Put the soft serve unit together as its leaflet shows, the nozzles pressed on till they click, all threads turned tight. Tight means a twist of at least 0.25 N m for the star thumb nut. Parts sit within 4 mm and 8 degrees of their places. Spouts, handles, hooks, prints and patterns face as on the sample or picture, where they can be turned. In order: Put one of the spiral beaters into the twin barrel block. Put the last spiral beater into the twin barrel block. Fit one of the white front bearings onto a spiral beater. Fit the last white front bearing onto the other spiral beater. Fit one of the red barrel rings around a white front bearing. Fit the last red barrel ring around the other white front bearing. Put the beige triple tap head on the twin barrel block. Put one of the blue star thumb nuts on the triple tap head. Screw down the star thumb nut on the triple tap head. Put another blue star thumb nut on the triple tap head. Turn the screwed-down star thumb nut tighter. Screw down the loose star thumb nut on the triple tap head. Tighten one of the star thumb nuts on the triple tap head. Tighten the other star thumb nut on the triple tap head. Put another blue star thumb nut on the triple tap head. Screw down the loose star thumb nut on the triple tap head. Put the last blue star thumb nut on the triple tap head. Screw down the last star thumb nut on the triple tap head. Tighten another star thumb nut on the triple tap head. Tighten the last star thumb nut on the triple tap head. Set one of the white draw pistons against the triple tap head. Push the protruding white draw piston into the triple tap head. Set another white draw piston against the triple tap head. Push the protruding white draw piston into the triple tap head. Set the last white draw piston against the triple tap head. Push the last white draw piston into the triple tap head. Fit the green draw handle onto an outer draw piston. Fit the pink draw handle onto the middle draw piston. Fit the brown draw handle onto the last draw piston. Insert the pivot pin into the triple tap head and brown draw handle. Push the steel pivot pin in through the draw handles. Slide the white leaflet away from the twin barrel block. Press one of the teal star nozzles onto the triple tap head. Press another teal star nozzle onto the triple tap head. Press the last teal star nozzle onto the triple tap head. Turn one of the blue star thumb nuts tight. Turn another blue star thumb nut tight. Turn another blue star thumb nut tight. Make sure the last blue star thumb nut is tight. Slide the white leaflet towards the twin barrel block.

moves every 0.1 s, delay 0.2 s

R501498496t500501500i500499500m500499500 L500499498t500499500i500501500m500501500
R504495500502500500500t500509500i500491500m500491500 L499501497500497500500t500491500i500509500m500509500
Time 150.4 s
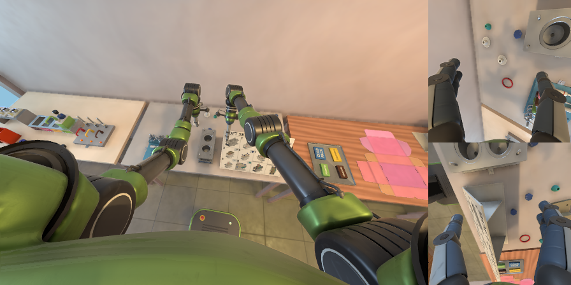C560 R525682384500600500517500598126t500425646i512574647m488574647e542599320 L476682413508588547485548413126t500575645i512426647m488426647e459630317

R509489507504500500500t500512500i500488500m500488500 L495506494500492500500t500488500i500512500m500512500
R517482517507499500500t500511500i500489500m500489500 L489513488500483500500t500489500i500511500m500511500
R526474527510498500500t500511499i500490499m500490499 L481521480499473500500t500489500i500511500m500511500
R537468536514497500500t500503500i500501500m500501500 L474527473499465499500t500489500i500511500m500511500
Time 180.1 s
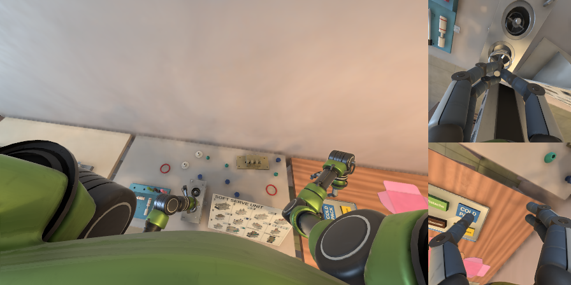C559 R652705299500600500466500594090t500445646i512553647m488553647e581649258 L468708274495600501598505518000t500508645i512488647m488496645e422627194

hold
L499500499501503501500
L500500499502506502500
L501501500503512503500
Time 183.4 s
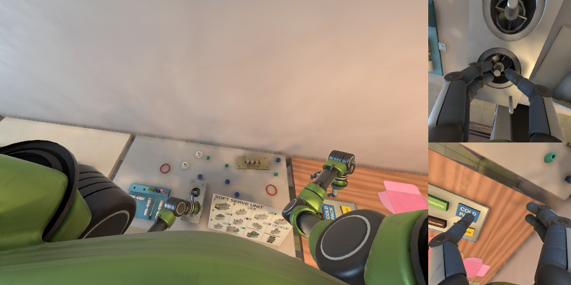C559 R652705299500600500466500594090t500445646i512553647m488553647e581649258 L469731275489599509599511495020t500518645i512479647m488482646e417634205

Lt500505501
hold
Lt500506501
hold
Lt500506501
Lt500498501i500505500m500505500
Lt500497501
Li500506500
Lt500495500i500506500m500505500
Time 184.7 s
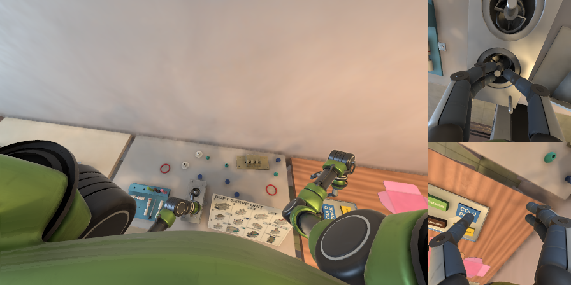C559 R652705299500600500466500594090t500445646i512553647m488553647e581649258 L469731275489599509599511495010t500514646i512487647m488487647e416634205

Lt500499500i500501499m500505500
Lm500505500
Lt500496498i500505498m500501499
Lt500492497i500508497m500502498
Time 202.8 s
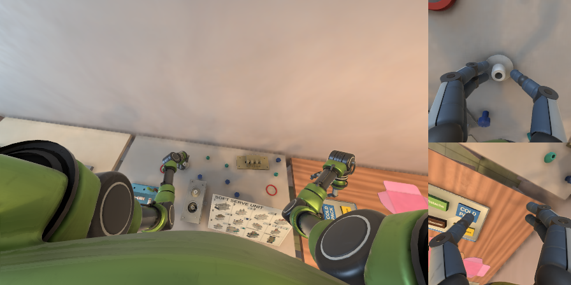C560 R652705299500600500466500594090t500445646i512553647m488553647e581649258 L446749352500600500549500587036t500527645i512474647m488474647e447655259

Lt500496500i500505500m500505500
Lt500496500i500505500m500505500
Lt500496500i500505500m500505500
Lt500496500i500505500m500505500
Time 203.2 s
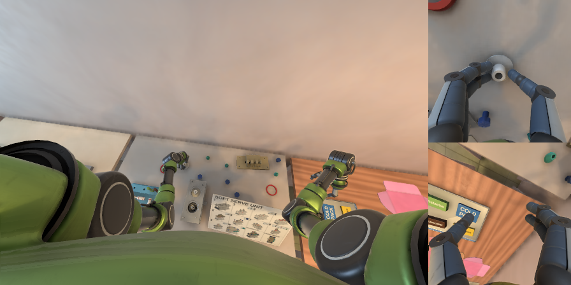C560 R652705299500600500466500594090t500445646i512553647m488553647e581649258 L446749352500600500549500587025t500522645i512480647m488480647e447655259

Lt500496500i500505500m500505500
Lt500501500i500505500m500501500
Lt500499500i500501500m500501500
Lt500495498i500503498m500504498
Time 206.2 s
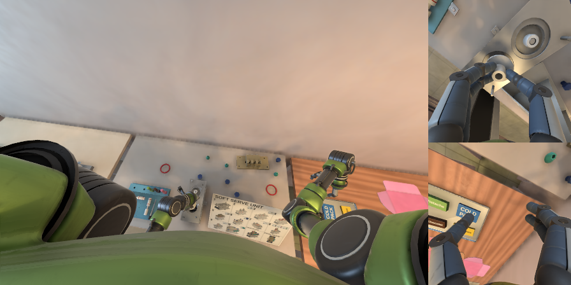C559 R652705299500600500466500594090t500445646i512553647m488553647e581649258 L468719278498600499584502554015t500517645i512487646m488485646e422630197

hold
L501501499
hold
hold
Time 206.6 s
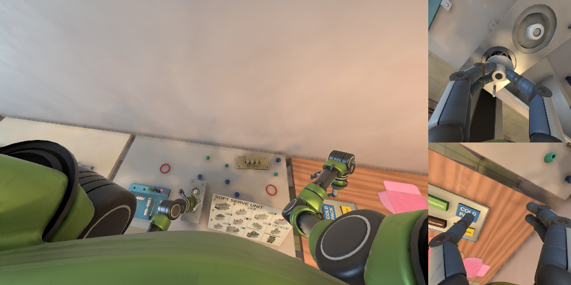C559 R652705299500600500466500594090t500445646i512553647m488553647e581649258 L468722276500600500586500551015t500517645i512487646m488485646e419629197

hold
hold
hold
L499503499
L498507499
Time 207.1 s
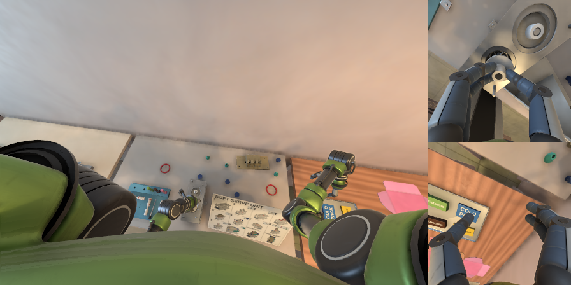C559 R652705299500600500466500594090t500445646i512553647m488553647e581649258 L469722276500600500586500551015t500517645i512487646m488485646e419629197

L498511500
L498513500
L498515500
L499516499
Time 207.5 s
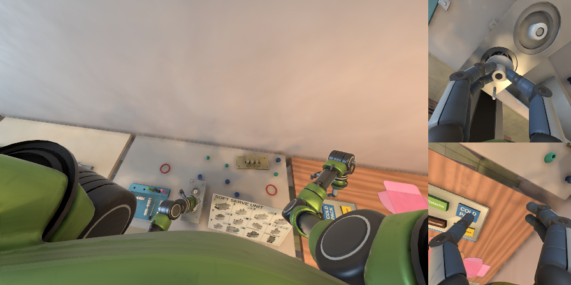C559 R652705299500600500466500594090t500445646i512553647m488553647e581649258 L468724276500600500586500551015t500517645i512487646m488485646e420629197

L499515499
L499512499
L499508500
hold
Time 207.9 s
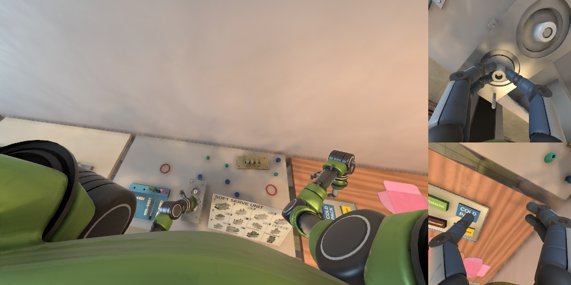C559 R652705299500600500466500594090t500445646i512553647m488553647e581649258 L468729276500600500586500551015t500517645i512487646m488485646e422631198

hold
hold
hold
Lt500493498i500505499m500507498
Lt500498499i500502499m500502499
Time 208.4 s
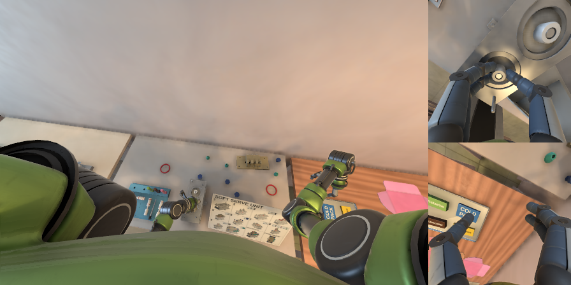C559 R652705299500600500466500594090t500445646i512553647m488553647e581649258 L468731276500600500586500551015t500518645i512486646m488484647e423632199

Lt500501500i500499500m500499500
Lt500502500i500498500m500498500
Lt500503500i500497500m500497500
Lt500504500i500496500m500496500
Li500496500m500496500
Lt500501500i500495500m500496500
Li500496500
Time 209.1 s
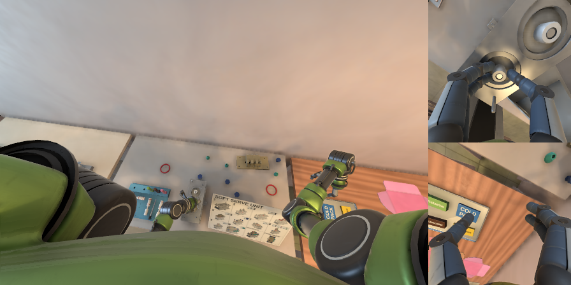C559 R652705299500600500466500594090t500445646i512553647m488553647e581649258 L468731276500600500586500551023t500522645i512483646m488481647e423632199

Lt500500501
Li500497500
Lt500501500
Li500497501
hold
Li500497501
R496501500500499500500 L499496499
R490504500500498500500 L499488499
R479511502500494500500 L499482500499503500500t500509500i500487501m500491500
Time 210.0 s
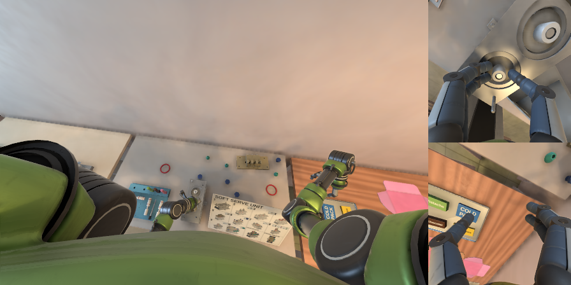C559 R652705299500600500466500594090t500445646i512553647m488553647e581649258 L468730276500600500586500551027t500523645i512479646m488478646e423632199

R465519503500491500500 L499481502497507501500t500517500i500483500m500483500
R451529504500487500500 L495482512494514503500t500524500i500477500m500476500
R442536505500484500500 L489482526491522507500t500524500i500478499m500476500
R438541506500483500500 L480481545489526510500
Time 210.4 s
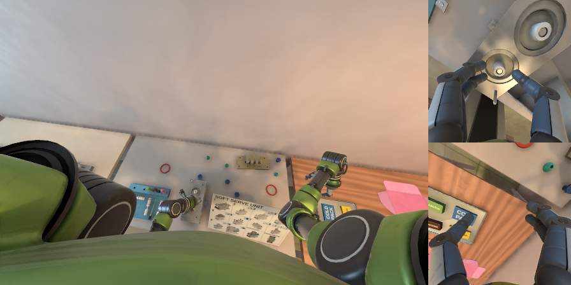C559 R645709300500600500460500592090t500445646i512553647m488553647e578650256 L468726276499600498588502547049t500534645i512466647m488468647e425631197

R436545506500482500500 L469481560488527511500
R436547506500482500500 L459484570490524510500i500496500
R436548506500482500500 L452490573493521508500m500498500
R438547505501483500500 L446498571496517504500
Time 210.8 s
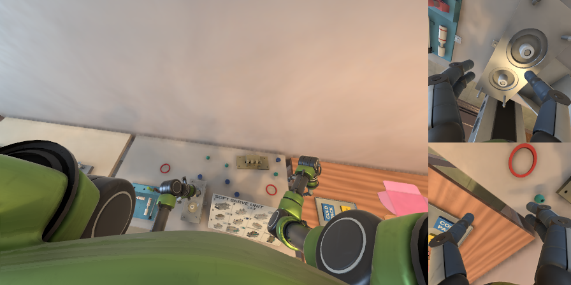C559 R625723302500600499443500582090t500445646i512553647m488553647e566654249 L462720291487599489597515521088t500553645i512448646m488448647e441641206

R443545503501483500500 L441505568499513499500
R455539501501486500500 L437512563502510495500
R471531501501489501500 L435518559504508493500
R485521500501493501500 L433521556505508492500
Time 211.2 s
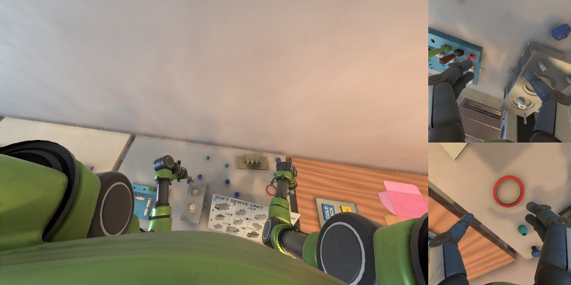C560 R606738304501600499428501570090t500445646i512553647m488553647e560655242 L445720313482598488598518502090t500554645i512447647m488447647e451652231

R493512500 L432523554504507492500
R497506499500498500500 L432522554504507492500
L433521555504507493500
L435519555504507495500
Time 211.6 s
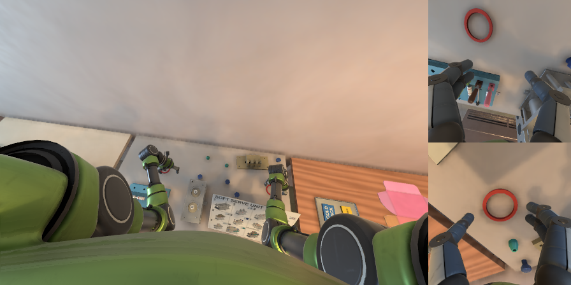C560 R601745304500600500423500564090t500445646i512553647m488553647e559655242 L424727332491599493599509494090t500554645i512447647m488447647e448655256

R500500499 L437517553503507496500
L446514545503506496500
L459510534503505497500
L475507521502503498500
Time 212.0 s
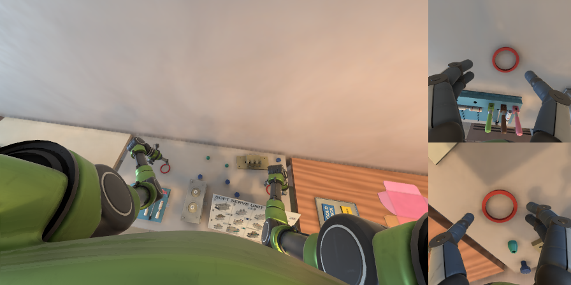C560 R601745304500600500423500564090t500445646i512553647m488553647e559655241 L404733350497600498599502487090t500554645i512447647m488447647e433650281

hold
L496500502
hold
L500499499
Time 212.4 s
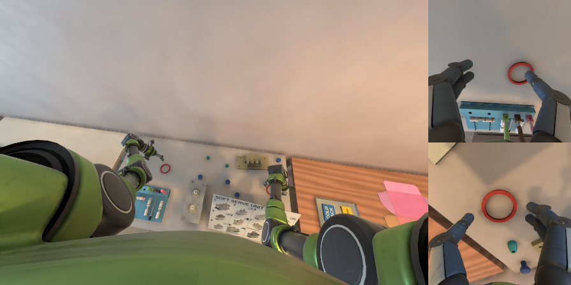C560 R601745304500600500423500564090t500445646i512553647m488553647e559655241 L396736357500600499599500483090t500554645i512447647m488447647e421641295

hold
hold
hold
hold
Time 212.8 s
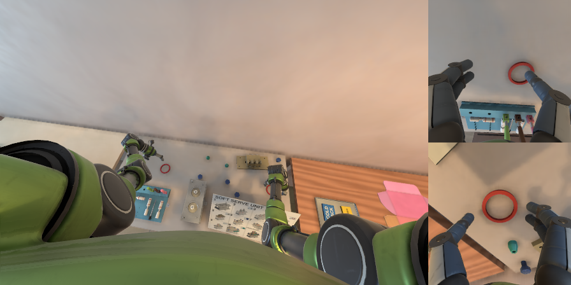C560 R601745304500600500423500564090t500445646i512553647m488553647e559655241 L395736358500600500599500483090t500554645i512447647m488447647e420641296

hold
L502498498
R502500499
L502498499
hold
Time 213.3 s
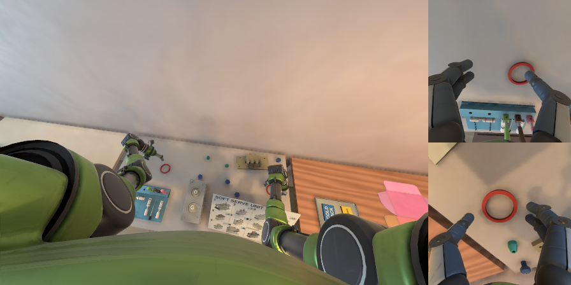C560 R601745304500600500423500564090t500445646i512553647m488553647e559655241 L395736357500600500599500483090t500554645i512447647m488447647e421641296

hold
hold
R500506499 L501499498
R501513499
R501518499
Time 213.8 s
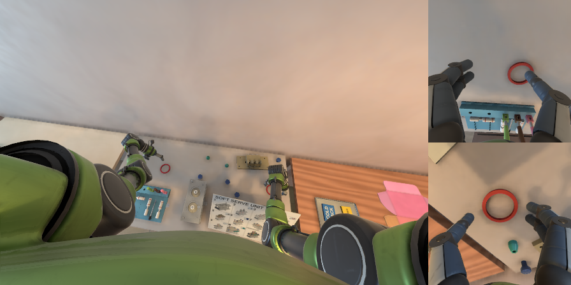C560 R601745304500600500423500564090t500445646i512553647m488553647e559655241 L396736358500600500599500483090t500554645i512447647m488447647e421641296

R501519499
R501514499
hold
hold
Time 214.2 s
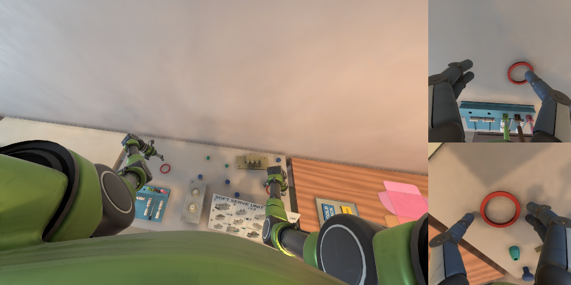C560 R601751304500600500423500564090t500445646i512553647m488553647e560655244 L396735357500600500599500483090t500554645i512447647m488447647e421641296

Rt500503499i500495500m500496500
Rt500511499i500488500m500488500
Rt500511500i500487500m500487500
R500500499500500500500t500512500i500487500m500487500
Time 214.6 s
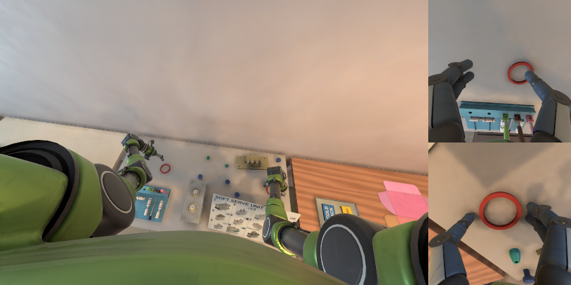C560 R601752304500600500423500564088t500447646i512552646m488552646e561654245 L396736357500600500599500483090t500554645i512447647m488447647e421641296

Rt500503500i500498500m500498500
Rt500506500i500496500m500496500
hold
Rt500507500i500495500m500496500
Ri500494500m500495500
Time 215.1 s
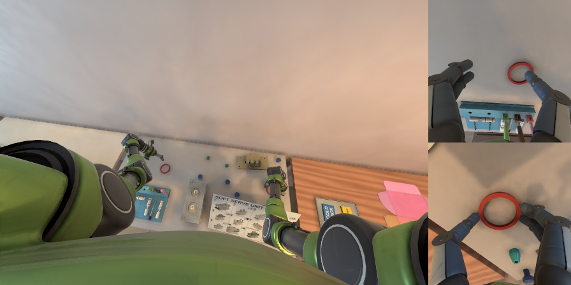C560 R601752304500600500423500564068t500457645i512542646m488542646e560654244 L396736357500600500599500483090t500554645i512447647m488447647e421641296

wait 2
R501495499500501500500m500495500 L501494499
R500489499501504500500 L501489499
R496485498502512500500 L501485499
R491483498503521500500 L500484499
R479485496505530500500 L500488499
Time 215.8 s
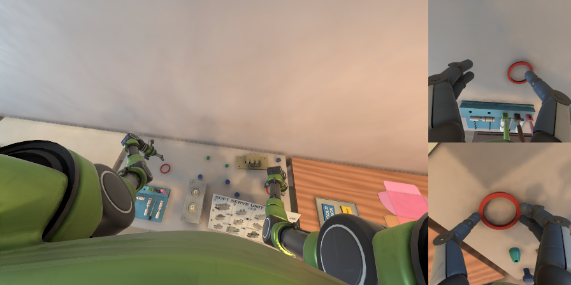C560 R601751304500600500424500565066t500458646i512542646m488541646e560654244 L396734357500600500599500483090t500554645i512447647m488447647e422642295

R467487495507537501500
R455491493508541502500
R448493492508543502500
R442493492508544504500
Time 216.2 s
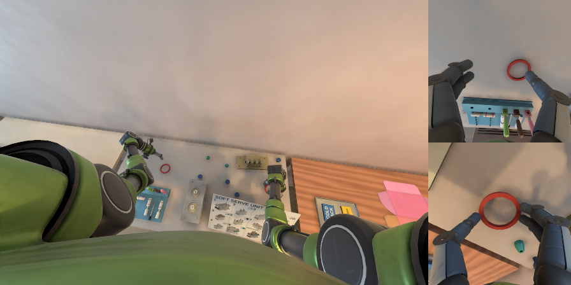C560 R596746304501600505445496583066t500458646i512542646m488541646e559655241 L396731357500600500599500483090t500554645i512447647m488447647e423643293

R439492492507544505500
R437488492506545506500
R437483492505545507500
R438476493503545508500
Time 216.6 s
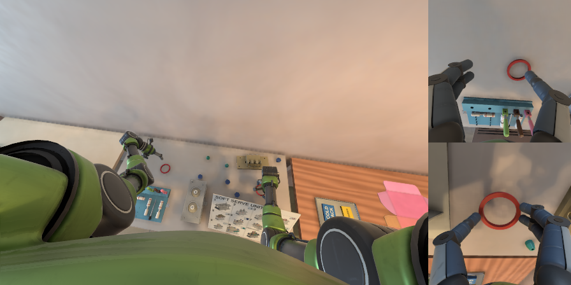C560 R578743302503599514490487599066t500458646i512542646m488541646e556655233 L396731357500600500599500483090t500554645i512447647m488447647e423643293

R439469494501544508500
R441461495499544509500
R441455496498544509500
R441448496496545509500
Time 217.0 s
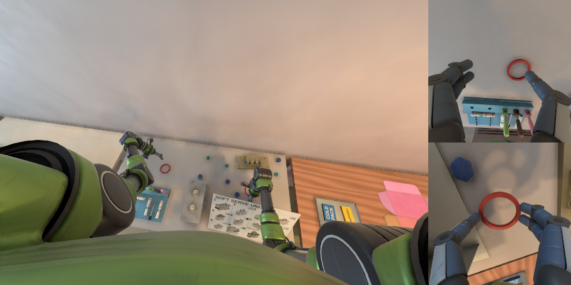C560 R558737300505599516539483591066t500458646i512542646m488541646e556654225 L396731357500600499599500483090t500554645i512447647m488447647e423643293

R440444497495545508500
R439440497494544508500
R439439497494543507500
R440441496494542506500
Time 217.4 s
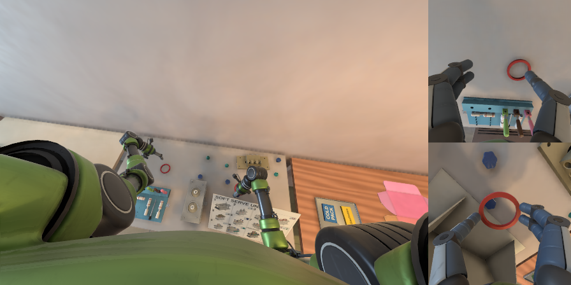C560 R540722300504599511578490562066t500458646i512541646m488541647e558653219 L396731358500600499599500483090t500554645i512447647m488447647e423643293

R444446497495539505500
R455456497496531504500
R468469498497523504500
R482482498
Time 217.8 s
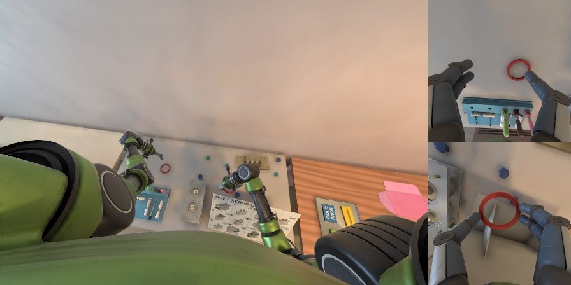C560 R521703299503600503598497520066t500458646i512541646m488541647e562653219 L396731358500600499599500483090t500554645i512447647m488447647e423643293

R492491499499507502500
hold
hold
hold
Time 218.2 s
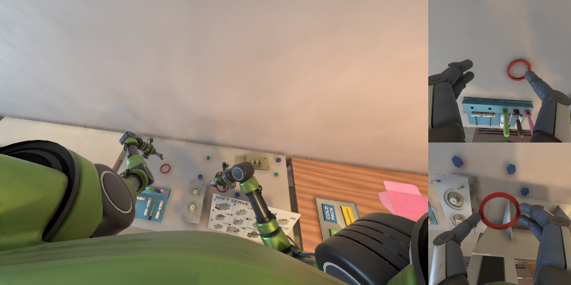C560 R512695299500600500600500501066t500458646i512541646m488541647e564653220 L396731358500600500599500483090t500554645i512447647m488447647e423643293

hold
B500504500
B500515501
B501529501
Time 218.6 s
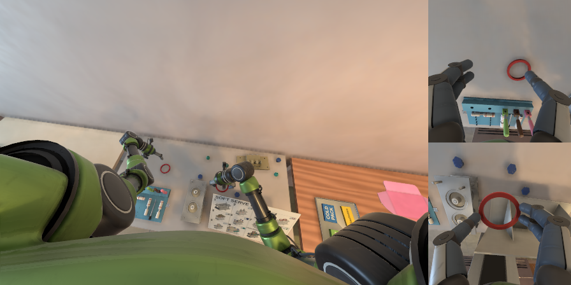C560 R512695299499600500600501500066t500458646i512541646m488541647e563653220 L396731358500600500599500483090t500554645i512447647m488447647e423643293

R496500499 B501540501
B501545501
B500543502
B500535502
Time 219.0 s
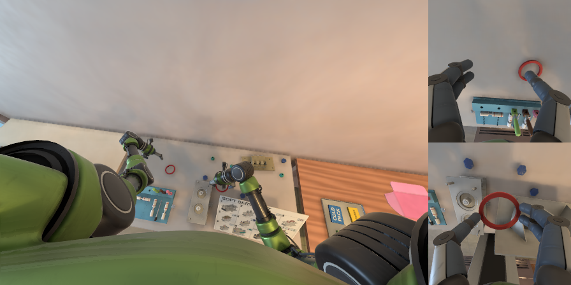C559 R511695299499600500600501500066t500458646i512541646m488541647e563654221 L394730358499600500599500483090t500554645i512447647m488447647e423643294

B500520501
hold
hold
L506495498
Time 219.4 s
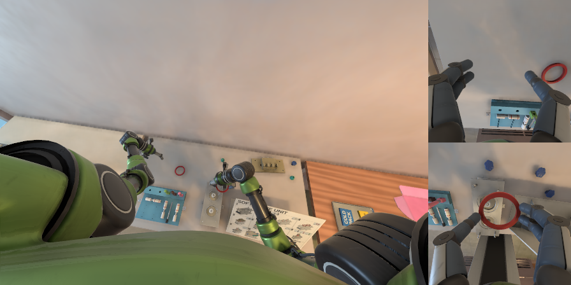C560 R515695298500600500600500500066t500458646i512541646m488541647e568653219 L399732357501600499599499483090t500554645i512447647m488447647e428643292

hold
L494501500500500499500
hold
hold
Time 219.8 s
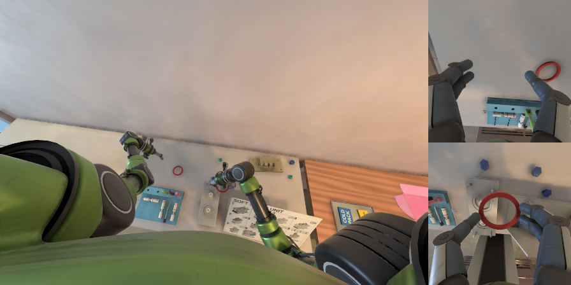C559 R511695299499600500600501500066t500458646i512541646m488541647e561653221 L395730358499600500599501483090t500554645i512447647m488447647e421643294

hold
hold
hold
hold
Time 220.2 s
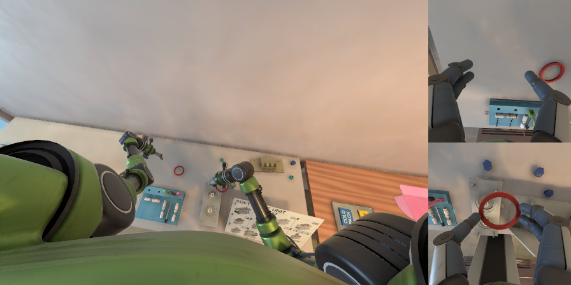C560 R513695299500600500600500500066t500458646i512541646m488541647e565653220 L396731357501600499599499483090t500554645i512447647m488447647e424643293

L500500499
hold
hold
R501504499e500505500 L501503499e500504500
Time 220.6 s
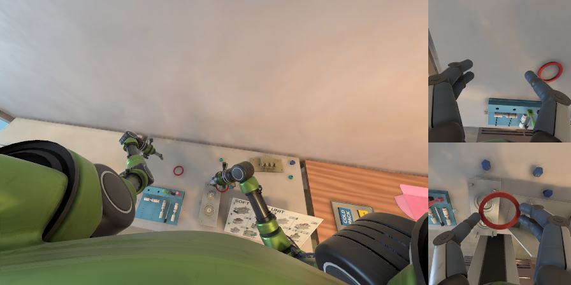C560 R512695299499600500600501500066t500458646i512541646m488541647e563653220 L396730357500600499599500483090t500554645i512447647m488447647e422643293

R502512498e500513500 L501511499e500512500
R502522498e500521500 L502520499e500521501
R501528499e500526500 L501527499e499526501
R500529499e500528501 L501528499e499527501
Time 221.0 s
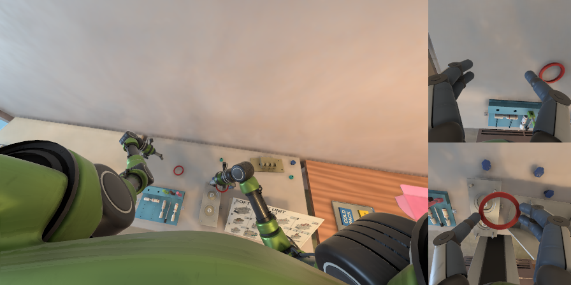C560 R512695299500600500600500500066t500458646i512541646m488541647e564653220 L396731357500600499599500483090t500554645i512447647m488447647e423642294

R500525499e500528501 L500525499e500528500
R500516499e500520501 L500516499e501521499
R501508499
hold
